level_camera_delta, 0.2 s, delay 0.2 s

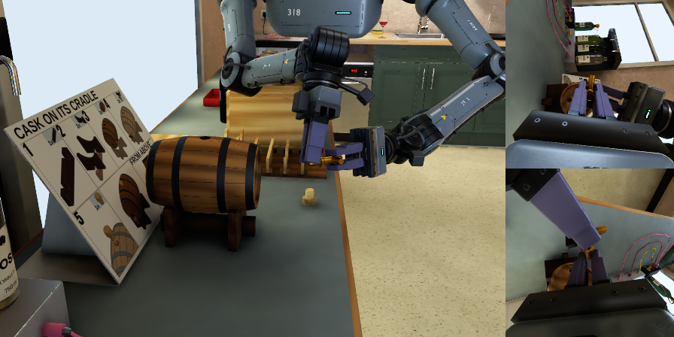R 107 295 822, -16 88 -44, 27 -39 -88, 13. L 156 303 830, -77 -5 -63, -10 -97 21, 17. Base. Camera 464, 0 36 93, 100 0 0

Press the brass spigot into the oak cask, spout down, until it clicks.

R500500500500500500525 L500500500500500500483
